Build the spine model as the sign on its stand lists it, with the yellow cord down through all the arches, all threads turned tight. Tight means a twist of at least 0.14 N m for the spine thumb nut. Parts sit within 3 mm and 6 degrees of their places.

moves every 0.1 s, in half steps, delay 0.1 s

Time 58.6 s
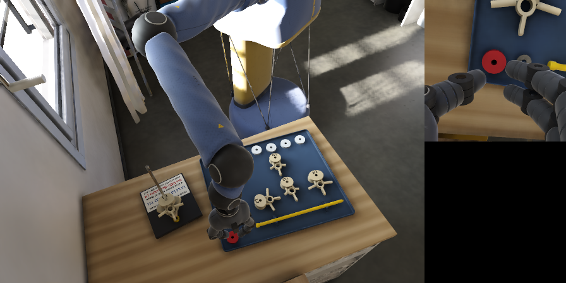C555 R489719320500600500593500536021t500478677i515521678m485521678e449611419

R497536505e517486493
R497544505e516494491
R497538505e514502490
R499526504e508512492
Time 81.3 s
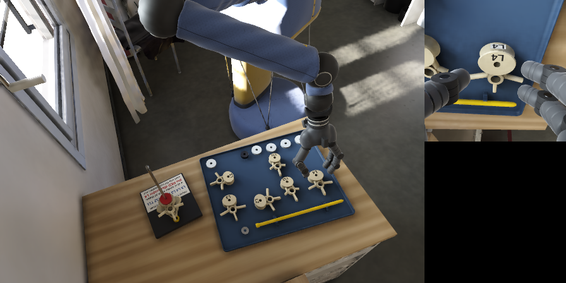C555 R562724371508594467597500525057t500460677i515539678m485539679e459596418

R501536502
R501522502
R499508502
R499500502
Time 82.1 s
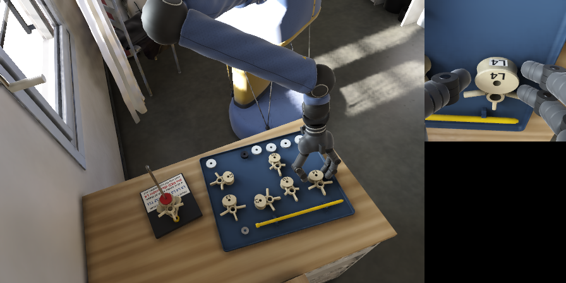C555 R562730371509594467597499525052t500462677i515538678m485535679e460599416

Rt500505500i500494500m500494500
Rt500505500m500494500
Rt500505500i500494500m500494500
Rt500500499i500494500m500499500
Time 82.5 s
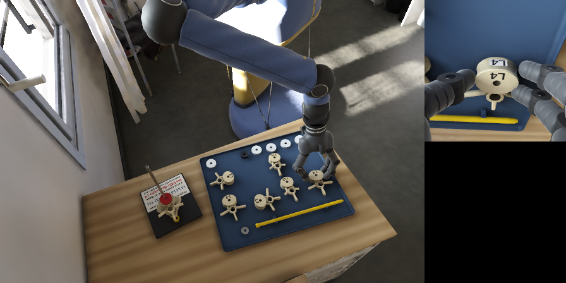C555 R562730371509594467597499525043t500467677i515535679m485530679e459599416

Ri500494499m500499499
Ri500493499
hold
Rt500499501i500494500
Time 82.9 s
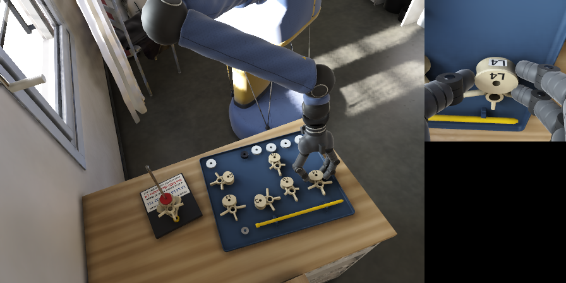C555 R562730371509594467597499525043t500466676i515531678m485530678e459599416

hold
Ri500494500
Ri500493500
Ri500493499
Rt500502499i500497499
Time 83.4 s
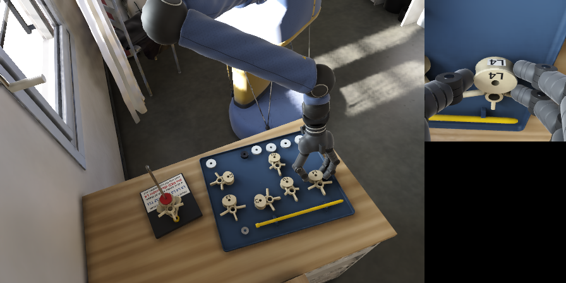C555 R562730371509594467597499525043t500464677i515529679m485530678e459599416

Rt500508498i500494498m500495499
Rt500514497i500490497m500491498
Rt500517496i500485496m500488497
hold
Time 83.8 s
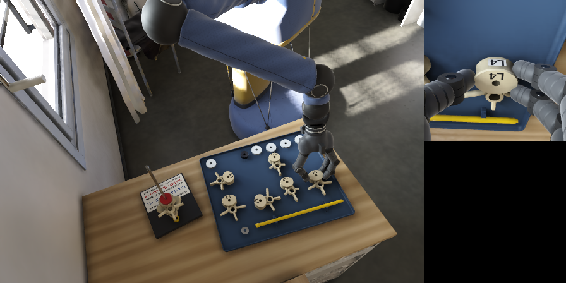C555 R562730371509594467597499525039t500468676i515529679m485529678e459599416

Ri500484495m500487496
hold
hold
R499476502
R497454503
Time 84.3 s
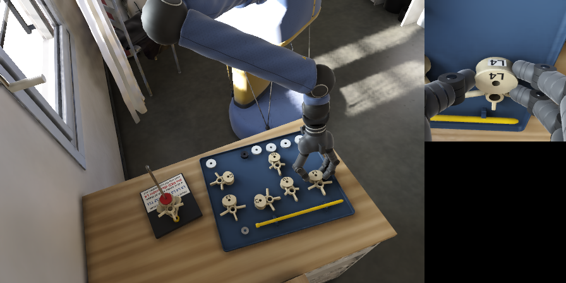C555 R562728370509594467597500525038t500467677i515528678m485528678e459598417

R490438501498498501500t500514496i500486496m500489497e463518516
R481434499t500511497i500489497m500492498e452526522
R474434497t500512497i500488497m500490498
R470444496t500514496i500486496m500489497e468490526
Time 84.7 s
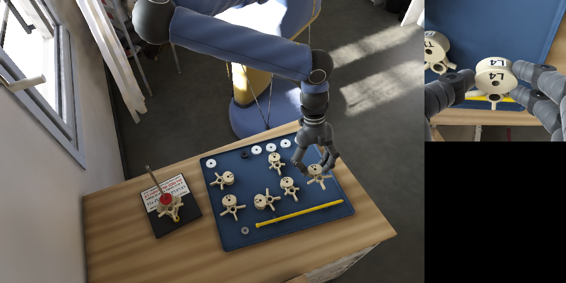C555 R558715370509594467597499526039t500467677i515528678m485529678e450601422

R467458495501498502500t500516495i500485496m500488497e475466530
R463466494e474466532
R460468492500498500500t500514496i500486496e468480534
R460468492t500511497i500489497m500491498
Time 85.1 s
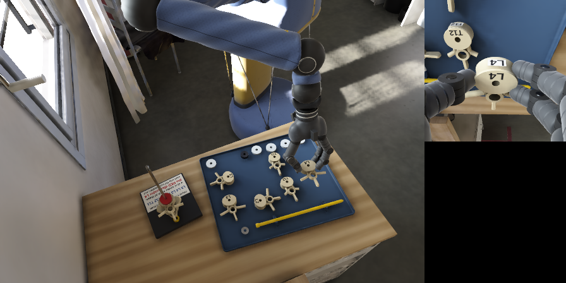C555 R550708368510594467596499527038t500467676i515528678m485528678e444594429

R454464492499498502500
R447460490499498502500
R443456489500498500500
R437454489500496500500
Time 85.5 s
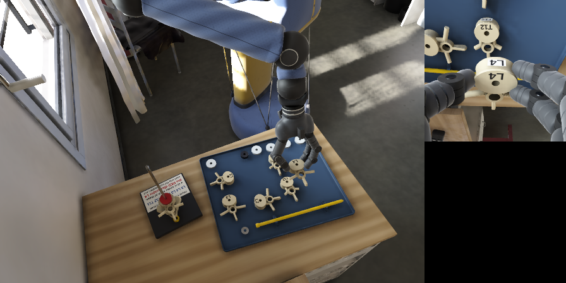C555 R539700365510594467596500529039t500467677i515528678m485528678e437587439

R419444485501496502500e463448568
R403432479501496502500e462442579
R397426479500494500500t500512497e463448583
R397428479500494500500t500511497e466458580
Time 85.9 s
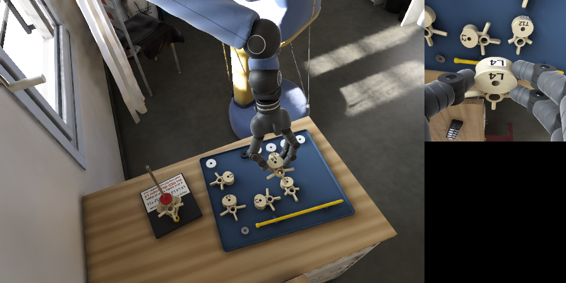C555 R519687361512594468594500533039t500467677i515528678m485528678e429575456

R397430479500496500500e472466572
R398428476501496502500
R396428477499494502500
R397428479499494502500t500512497
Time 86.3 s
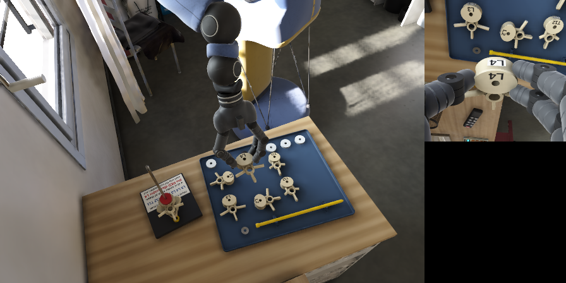C555 R496672355513594468593500537039t500467677i515528678m485528678e423567472

R397426479500496500500t500511497
R399428478500496500500
R397430479501494502500
R396432477499494502500t500512497
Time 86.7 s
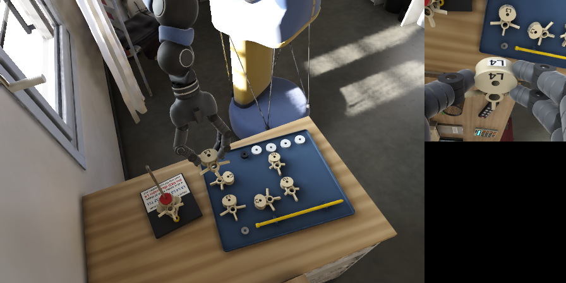C555 R473656350515594469591499541039t500467677i515528678m485528678e422561481

R393440474498496501500t500514496i500488497m500490497
R393452472500496500500t500515496i500486497m500488497
R401468471501496502500t500516495i500486496m500488496e515488486
R416482474499496502500e513494480
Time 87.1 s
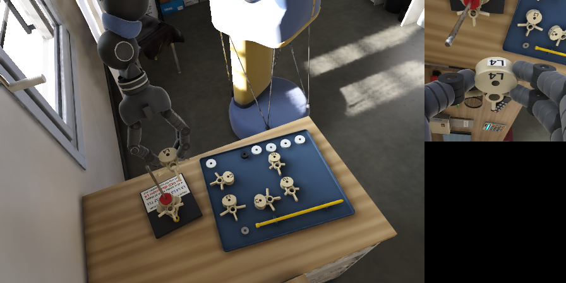C555 R449646343516594470589499545038t500467676i515528679m485528678e425557483

R439490482
R461494488t500514496i500487496m500489497
R482496497t500511497i500490497m500492498
hold
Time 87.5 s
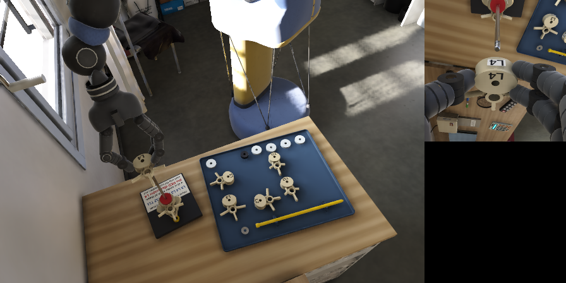C555 R439645340516594470589500546039t500467676i515528678m485528678e426557481

hold
hold
hold
R497506513
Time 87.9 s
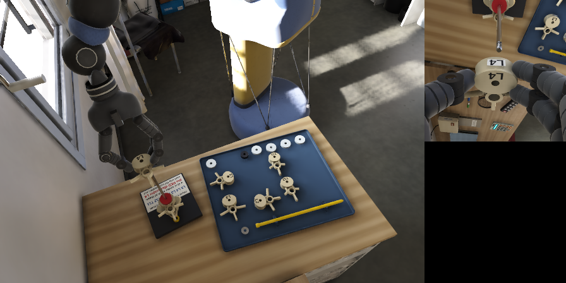C555 R440645340516594469589500546039t500467676i515528678m485528678e426557482

R494516522501500498500
R495520520
R497520513
R500516506
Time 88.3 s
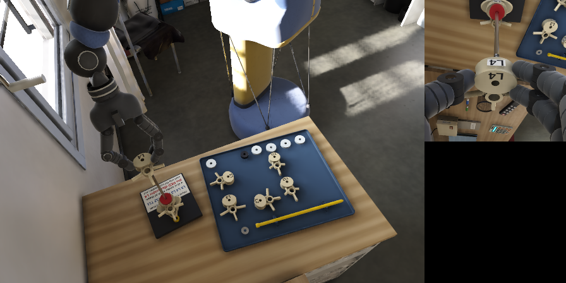C555 R438650344517594470589499546039t500467676i515528678m485528678e423559484

R502512501
hold
hold
R501496504
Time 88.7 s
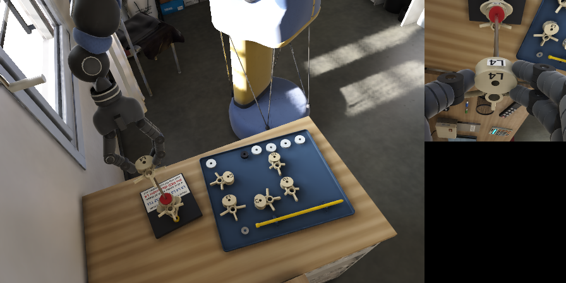C555 R439652344517594470589499546039t500467676i515528678m485528678e422560484

hold
R501498504
R499506504498500499500
R499516504495500497500
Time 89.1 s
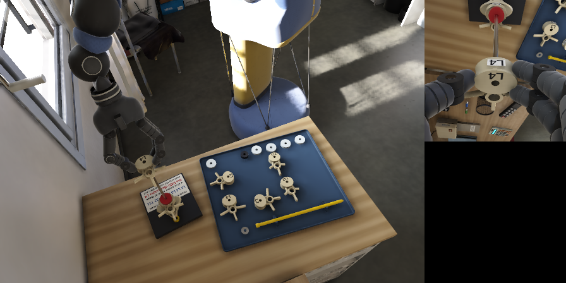C555 R439653344517594469589499546039t500467676i515528679m485528678e421561485

R499518504495500497500
R499514502t500513497i500489497m500490497
R501506504t500515496i500488496m500489497
Rt500516495i500486496m500488496
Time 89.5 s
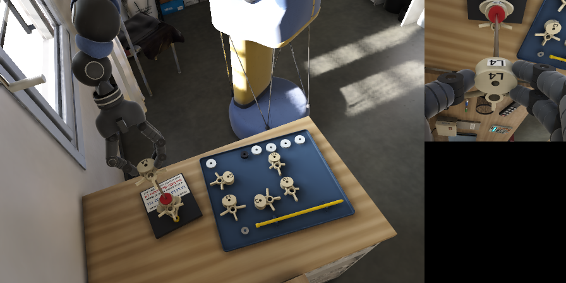C555 R439656344518593467589499546039t500467676i515528678m485528678e418564486

hold
hold
R501516502502502501500
R502540499505500503500
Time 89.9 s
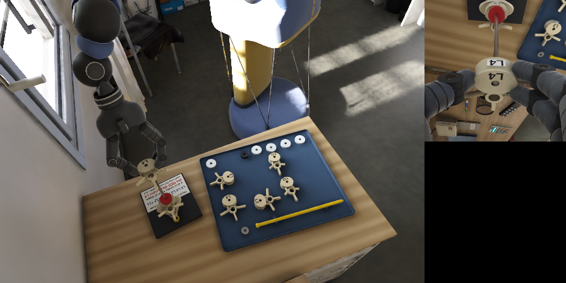C555 R439658344518593468589499545038t500467676i515527678m485528677e418564485

R502564499505500503500
R500578500t500514497i500489497m500490498
R501584502t500511498i500490498m500492498
R501586502t500512497i500489497m500491497
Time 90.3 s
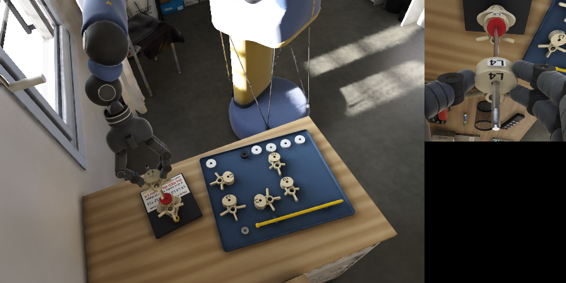C555 R439675344517594470589498545039t500467677i515528679m485528678e416571481

R501586502t500511497i500490497m500491497
R502584501t500513496i500488496m500490497
R502574499t500514496i500487496m500489497
R501562502t500513497i500489497m500490498
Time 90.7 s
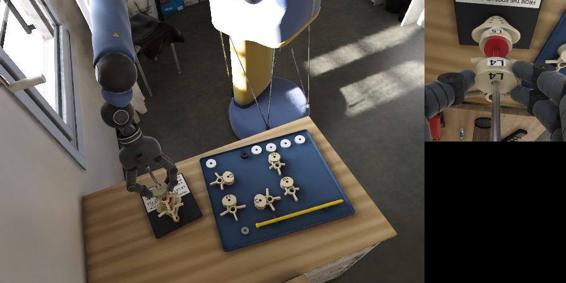C555 R439694344517594470589498545039t500467676i515528678m485528677e413579477

R501542502t500512497
R501524502t500511497i500490497m500491497
R502510501i500489497m500490497
Ri500490497m500491497
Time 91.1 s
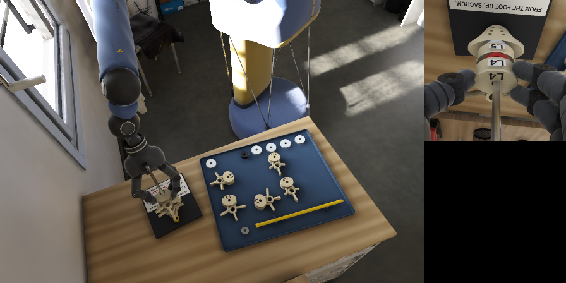C555 R439701344517594470589499545039t500467677i515528678m485528678e412582476

Rt500512497i500489497
R500498500t500511497i500490498
Rt500508498i500492498m500493498
Rt500503499i500497499m500498499
Rt500499500i500501500m500501500
Rt500498500i500502500m500502500
Rt500496500i500503500m500503500
Rt500496500i500503500m500503500
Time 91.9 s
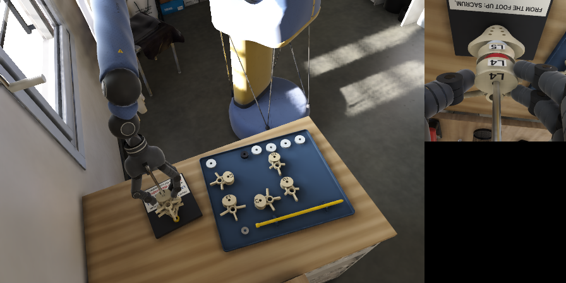C555 R439701344517594470589499545043t500465676i515530679m485531678e412582476

Rt500498500
Rt500501500i500504500m500503500
R501494504t500501500
R499478511
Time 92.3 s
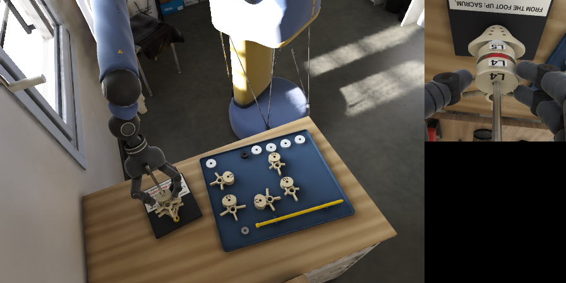C555 R439701344517594470589499545049t500463676i515534679m485534678e412582476

R494464524
R477466552
R465476576t500504500i500495499m500496500
R483488580502500501500t500512500i500487499m500489500
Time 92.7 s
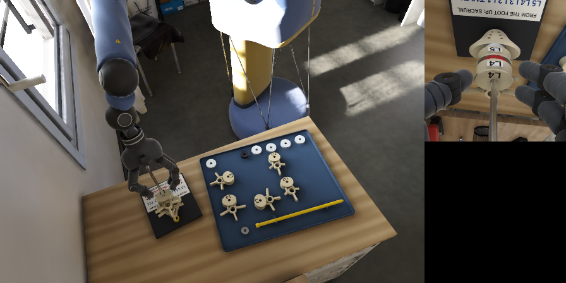C555 R435695352516594470589499545049t500463676i515535679m485535678e410577487

R517500570507502502500t500512500m500489500
R563516561509502504500t500504500i500498500m500498500
R598528556512504505500t500504499i500497500m500497500
R617532557514504506500t500503500i500497500m500497500
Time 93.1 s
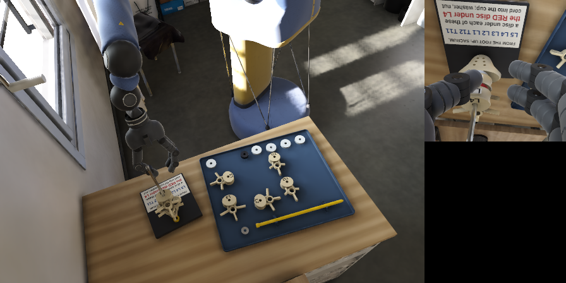C555 R443697367514595473590499544030t500473677i515526678m485526678e410573491

R622532558514504506500t500504500
R620532558514504506500t500501500i500499500m500499500
R620532558514504505500t500507498i500495499m500495499
R620532558514504505500t500501500i500499500m500498500
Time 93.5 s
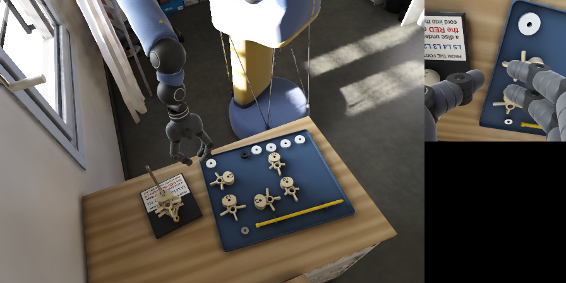C555 R469705380508598483592500540023t500477676i515522678m485523678e414573481

R620532558514504505500t500503499i500497499m500498499e522532421
R620532558514504505500t500497501i500501501m500500501e524542414
R617532557514504505500t500498501
R609530555514504505500
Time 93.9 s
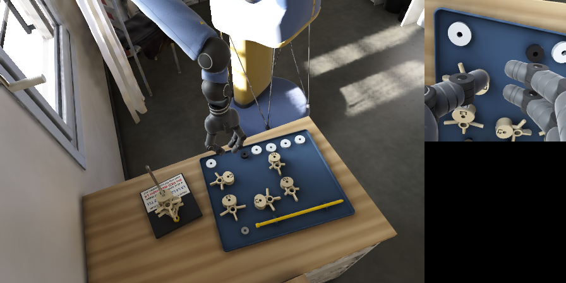C555 R495712392503600492593500537019t500479676i515521678m485521678e420581464

R596526548511504503500
R570518535509504502500
R544510523
R520502513502500501500
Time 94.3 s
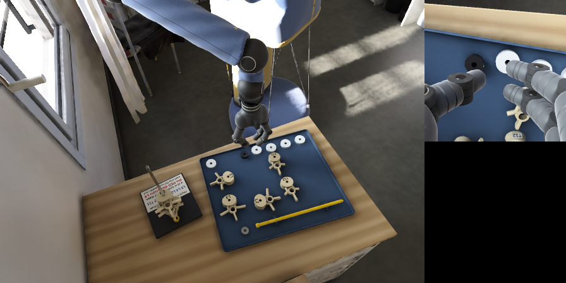C555 R513718401500600499594500534021t500478677i515521678m485521678e425590450

R506498507
hold
hold
R502510501
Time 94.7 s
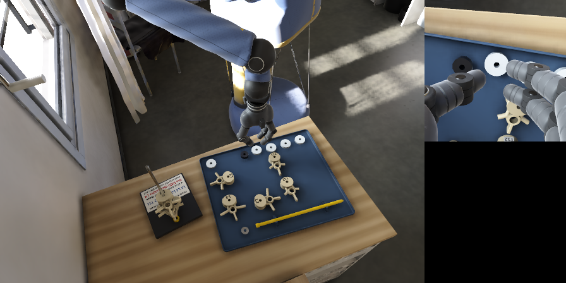C555 R515718402500600500594500534021t500478677i515521678m485521678e426591449

R503524503
R502538501
R502542501499500498500
R502536501
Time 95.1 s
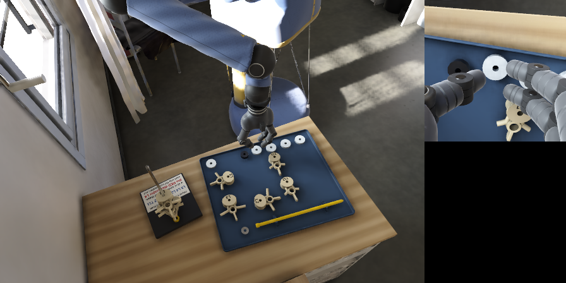C555 R515725402500600500594500534021t500478677i515521678m485521678e426595446

R501522502
R501508504
hold
R499498502
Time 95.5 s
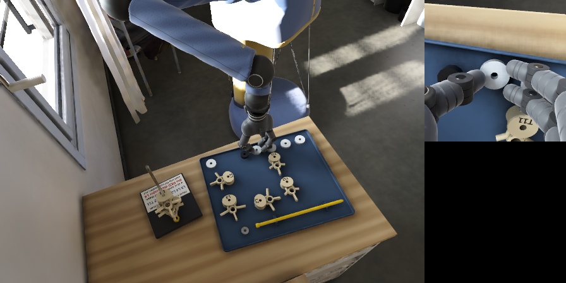C555 R516730402500600500594500534021t500478677i515521678m485521678e427596444

Rt500504500i500495500m500495500
Rt500505500i500494500
Rt500505500i500494500m500494500
Rt500505500i500500499m500499500
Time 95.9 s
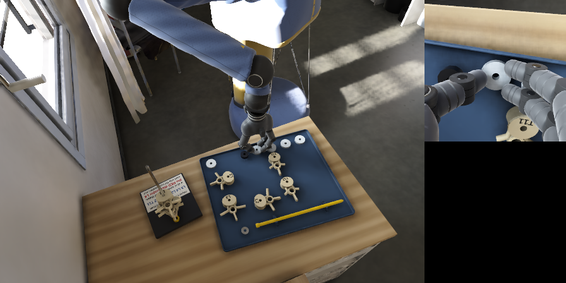C555 R515730402500600500594500534014t500481677i515518679m485518679e427596445

Rt500505500
R501498502t500502499i500497499m500497499
Rt500506497i500492498m500492497
Rt500510495i500487497m500488496
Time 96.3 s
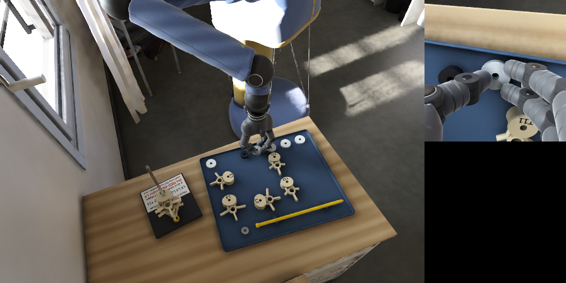C555 R515730402500600500594500534011t500484676i515517678m485517679e427596444

Rt500512494i500487495m500487495
hold
Ri500488495
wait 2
R501478502
R501458502
R504440499500502500500
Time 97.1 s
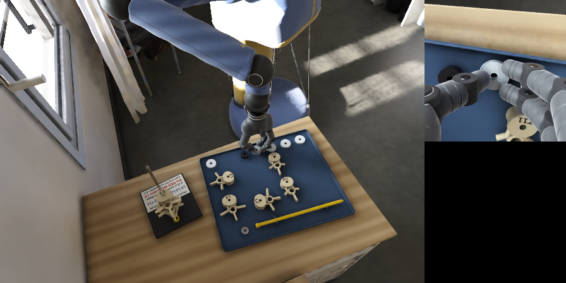C555 R515727402500600500594500534011t500483676i515516678m485516679e426594446

R512434490500504500500
R532454473500508500500e510526476
R549482453500514500500
R559502442502516499500
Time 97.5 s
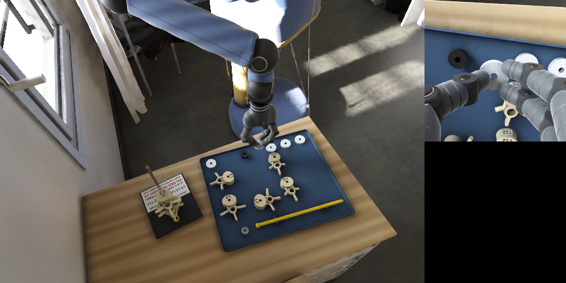C555 R520716398501600499595500530011t500483676i515516678m485516678e428598442

R557508443501516502500
R545506459500514500500e531566448
R528502475498510501500e523526471
R514496490e515506486
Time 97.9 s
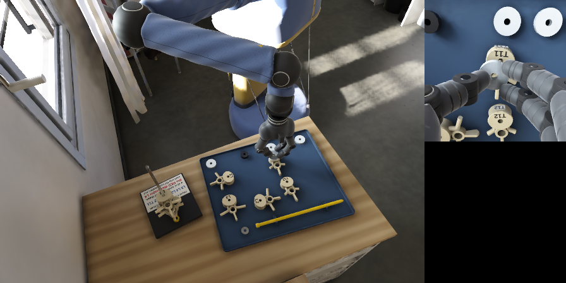C555 R530718386501600501598499519011t500483676i515516678m485516678e435611430

Re503500497
hold
hold
R500500515e502474506
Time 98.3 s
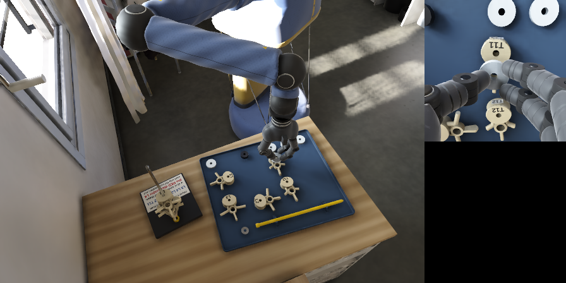C555 R532718385500600500598500518011t500483676i515516678m485516678e435611430

R498504530e504444513
R495506541e503432520
R493510543e505438519
R496514530e503464512
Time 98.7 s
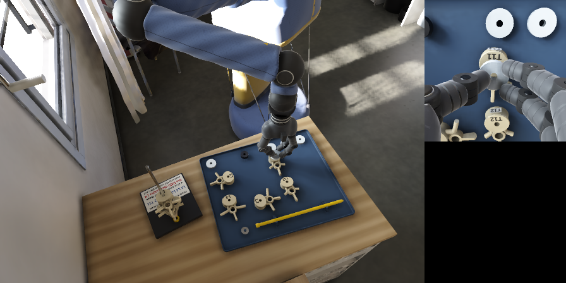C555 R531720392500600500598500518011t500483676i515516678m485516678e437599433

R497514513
R499510504
hold
hold
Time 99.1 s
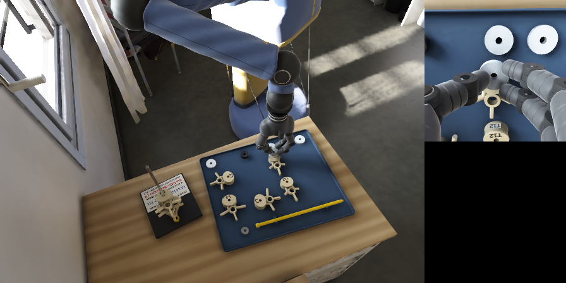C555 R530723394500600500598500518011t500483676i515516678m485516678e437598433

hold
Rt500513495
Rt500509497i500492497m500492497
Rt500501499i500499499m500499499
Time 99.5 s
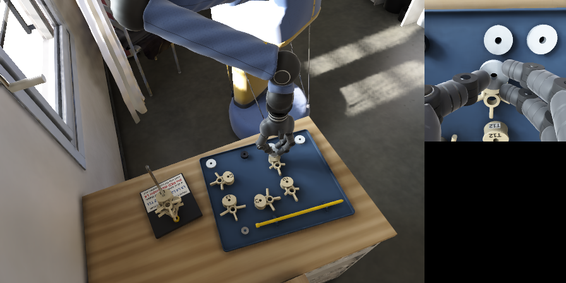C555 R530723394500600500598500518011t500483676i515516678m485516678e437598433

Rt500496500i500504500m500504500
Rt500495500i500505500m500505500
Rm500505500
Ri500502500
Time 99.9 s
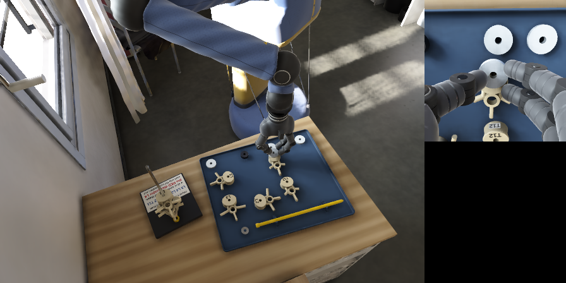C555 R530723394500600500598500518019t500478676i515520678m485520678e437598433

Rm500501500
Rt500496500i500504500m500504500
R499490502498500499500t500488500i500513500m500512500
R499486504491500498500t500488500m500512500
R497490505481500497500
